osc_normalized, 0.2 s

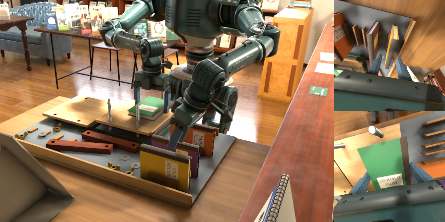R 420 118 117, 0 0 -100, -25 97 0, 104. L 601 378 153, 10 -35 -93, 97 22 2, 40. Base. Camera 1221 876 603, -69 -59 -42, -66 75 2

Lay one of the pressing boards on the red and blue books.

[0.000, 0.000, 0.000, 0.000, 0.000, 0.000, -0.72, 0.014, 0.018, -0.004, 0.009, 0.024, 0.031, 0.28, 0.000, 0.000, 0.000]
